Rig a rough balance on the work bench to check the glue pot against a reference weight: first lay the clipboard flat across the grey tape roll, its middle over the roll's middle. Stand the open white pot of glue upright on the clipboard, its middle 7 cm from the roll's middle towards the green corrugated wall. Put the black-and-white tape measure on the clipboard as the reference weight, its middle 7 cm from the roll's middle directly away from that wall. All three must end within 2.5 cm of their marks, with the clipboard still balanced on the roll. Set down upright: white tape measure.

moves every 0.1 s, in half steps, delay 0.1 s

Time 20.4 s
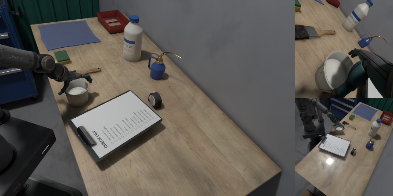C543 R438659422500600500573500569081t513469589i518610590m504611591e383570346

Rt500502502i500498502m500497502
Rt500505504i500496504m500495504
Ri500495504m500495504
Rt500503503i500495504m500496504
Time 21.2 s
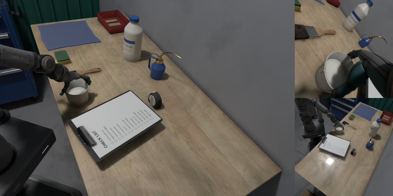C543 R438659422500600500573500569081t513475595i518601597m504601599e383570346

Rt500504502i500499500m500494503
Rt500504502m500494503
Rt500504503i500502499m500495503
Rt500504503m500496503
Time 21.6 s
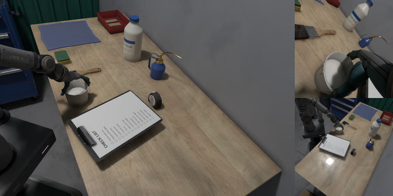C543 R438659422500600500573500569081t513479597i518600598m504595602e383570346

Rt500504503m500501500
Rt500504502
Rt500501500i500497502m500498501
Rt500505502i500494503m500495502
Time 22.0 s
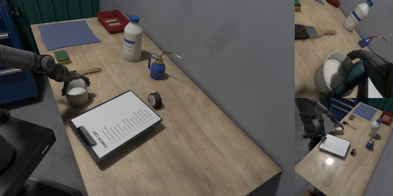C543 R438659422500600500573500569081t513482600i518600598m504596603e383570346

Rt500510503i500491504m500493502
Rt500511504
Rt500513504i500493503m500493502
Rm500493501
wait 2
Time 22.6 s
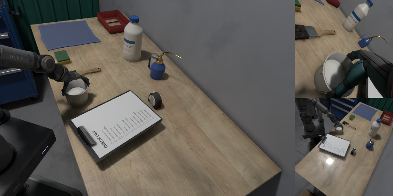C543 R438658422500600500573500569081t513484600i518596600m504593604e383570346

R502490499m500494501
R503480498
R503470498
R500464497
R500454497
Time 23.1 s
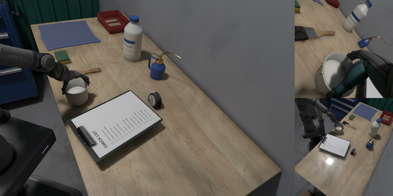C543 R439655422500600500573500569081t513484600i518596600m503593604e381570345

R499446498
R500438497
R500436497
R502444499
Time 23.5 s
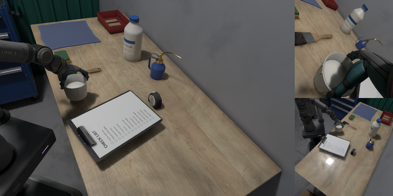C543 R438646422500600500573500569081t513484600i518596600m503593604e377571342

R502456499
R502476499
hold
R500496497
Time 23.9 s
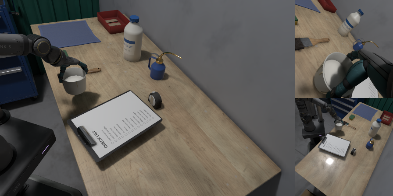C543 R438640422500600500573500569081t513484600i518596600m503593604e376571341

hold
hold
R512498493
R524498486
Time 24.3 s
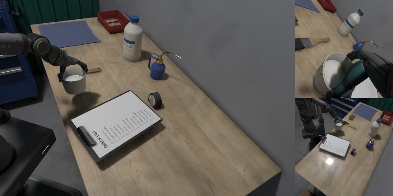C543 R438639422500600500573500569081t513484600i518596600m503593604e376571341

R545498477
R560498470
R579500461t500512503i499494502
R591500454
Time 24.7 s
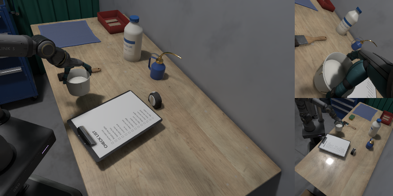C543 R446640418500600500573500569081t513484600i518596600m503593604e379570342

R601500448
R605500445
R603500446
R597500449
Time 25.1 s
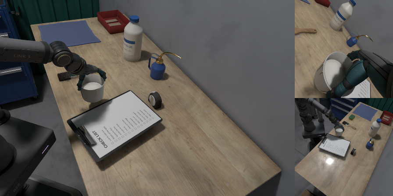C543 R464640409499600500573500569081t513486601i517597599m503594604e388570345

R583502457
R567504465t498511503m501492502
R543514476
R523520487
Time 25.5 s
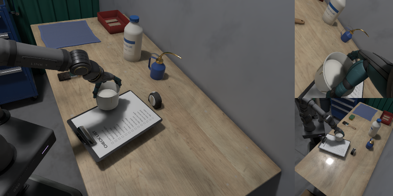C543 R478641402500600500573500569081t513486601i517597599m504594604e395572347

R509522493
R503518498
R500510497
R499504498
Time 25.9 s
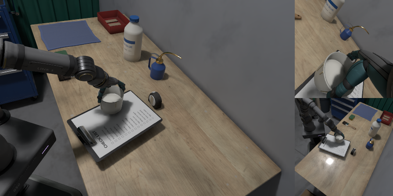C543 R480645401500600500573500569081t512485601i518597599m504594604e397572347

hold
hold
hold
hold
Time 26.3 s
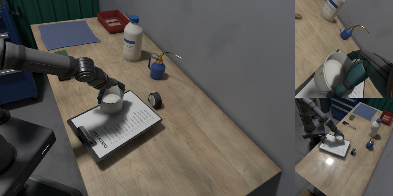C543 R480645401500600500573500569081t512485601i518597599m504594604e397572347

hold
R500498500
hold
Rt500511503m500492501
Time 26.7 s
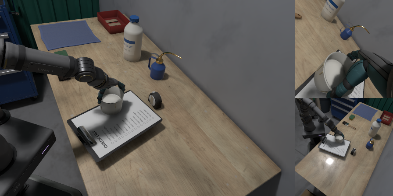C543 R480645401500600500573500569081t512485601i518597599m504594604e397572347

hold
hold
Rt500506502i500497502m500496501
Rt499500500i500500501m500500501
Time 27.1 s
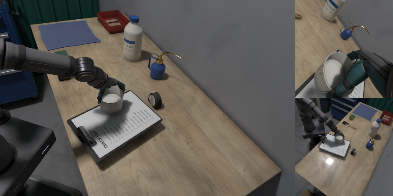C543 R480645402500600500573500569081t513485601i518597599m504594604e397572347

Rt500499499i500501499m500501499
Rt499498499i500501499m500501499
R500500497t500498499i500501498m500502498
Rt501497499i500503498m500503498
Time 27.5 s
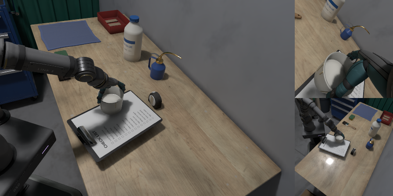C543 R480645402500600500573500569081t512483600i518599598m504596603e397572347

Rt501492495i500508494m500510492
Rt500491494i500508494m500510492
Rt498493495i500504497
Rt500496496
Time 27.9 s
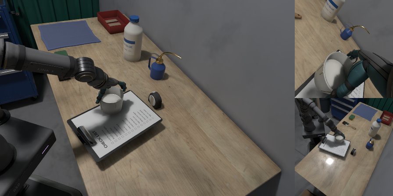C543 R480645401500600500573500569081t513475595i518607593m504605596e397572347

Rt500498498
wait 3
R499478498t500498498i500502498m500502498
R506460501t500501501i500496502m500497502
R529452510502502499500t500508506i500490507m500491507
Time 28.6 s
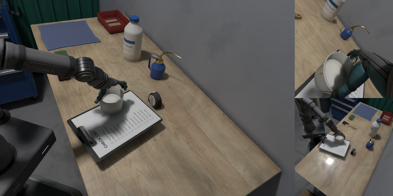C543 R480644402500600500573500569081t512471592i518607592m504608593e396572347

R560464524500506497500t500512508i500488508m500488508
R588480537502510496500i500489508m500488508
R603492543502514496500t500507504i500489507m500487506
R613504546503516495500i500488505m500488504
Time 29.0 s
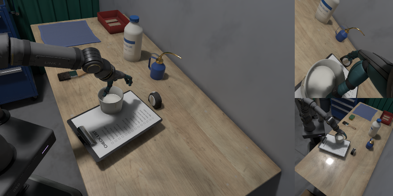C543 R490638406501600501575499566081t512482599i518595601m504595603e406575352

R617514548505518493500t500504503i500486503m500488502
R616524546507520492500t500506503m500489500
R610526543507522492500t500507503i500490500m500488500
R598528537507522492500t500511502i500496500m500490500
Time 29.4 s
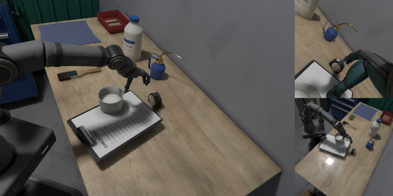C543 R510640415504600503582495557079t512488603i518579606m504580605e422586361

R584530533505520491500t500512501i500496500m500495500
R567534523505514493500t500510501i500496500m500497500
R552534517503510495500t500508500i500499500m500499500
R537532509t500504501i500497500m500497500
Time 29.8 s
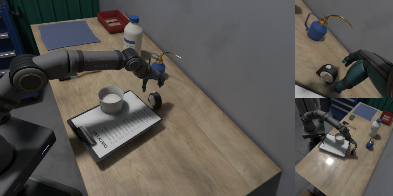C543 R525646420508600505588491547060t512501605i518574605m504573605e431598367

R525526506t500501500m500499500
R514516502t500503500
Rt500502499
Rt500503500
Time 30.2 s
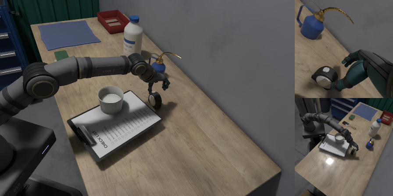C543 R529650422509599505588490546054t512504605i518572605m504571605e434603369

Rt500501500i500498500m500499500
Rt500501500i501500500m500501500
R499502498t500501500i500501500
R500520500i500501500m500501500
R503542500
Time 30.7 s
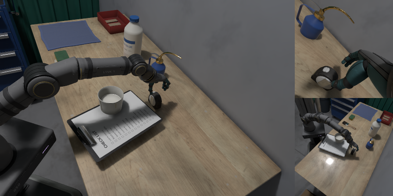C543 R530651422509599505588489546053t513507605i518572605m504572605e434603369

R503554500
R503554500500498500500
R500546500
R499540498
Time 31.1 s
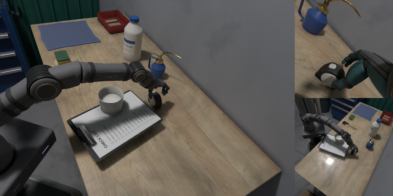C543 R530661422509599505588489547052t513507605i518572605m504572605e435606369

R499526498
hold
hold
Rt500502500i500498500m500497500
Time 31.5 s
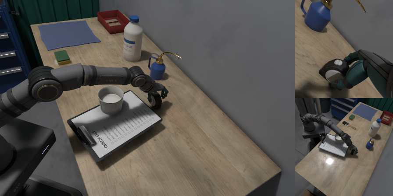C543 R530664422509599505588489547052t513507605i518572605m504572605e435606369

Rt500504500i500495500m500495500
Rt500504500
Rt500504500i500495500m500495500
Rt500504500i500495500m500495500
Rt500504500i500495500m500495500
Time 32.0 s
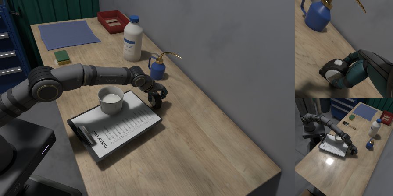C543 R530664422509599505588489547042t513511605i518566605m504566605e435606369

Rt500504500i500495500m500495500
Rt500504500i500494500m500495500
Rt500505500i500494500m500495500
Rt500500499i500494500m500495500
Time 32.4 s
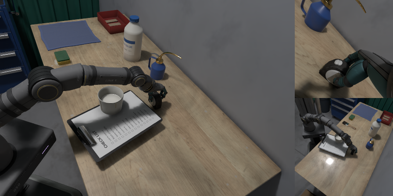C543 R530664422509599505588489547032t513515605i518559606m504560605e435606369

Rt500499500m500495500
Rt500506499i500497499m500499499
Rt501515498i500494498m500499499
Rt502522495i500490497m500497498
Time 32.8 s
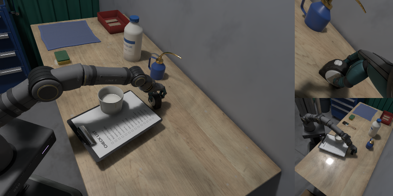C543 R530664422509599505588489547029t513515605i518556605m504557605e435606369

Rt502521495i499489496m500495498
Rt502520495i499487496m500493498
hold
hold
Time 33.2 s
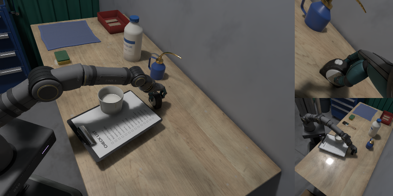C543 R530664422509599505588489547027t513518604i517557605m504557605e435606369

R499486498
R498472497
R498456497
R496448495
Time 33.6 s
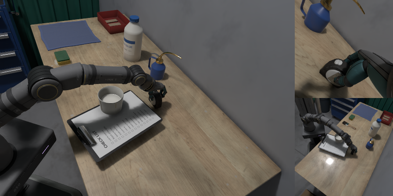C543 R530661422509599505588489547027t513517604i518556605m504557605e435605369

R496436495
R493426495
R493432495
R493448495
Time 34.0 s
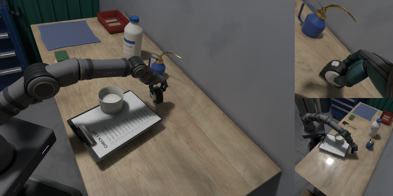C543 R529650422509599505588489547027t513517604i518556605m504557605e433602368

R498470497
hold
R499494498
hold
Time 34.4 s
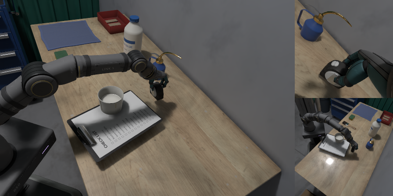C543 R529646421509599505588490547027t513517604i518556605m504557605e433601368

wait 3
R493494478
R482492455501500502500e477456480
R469486422501500504500
R457484401502500506500
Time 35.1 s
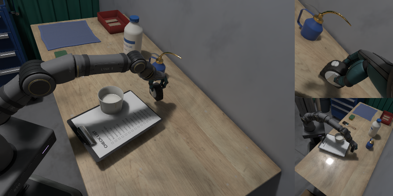C543 R527646417509599505588490547027t513517604i518556605m504557605e429595365

R450484382502502506500
R443484374503500508500
R437484372503500508500
R432486375503500508500
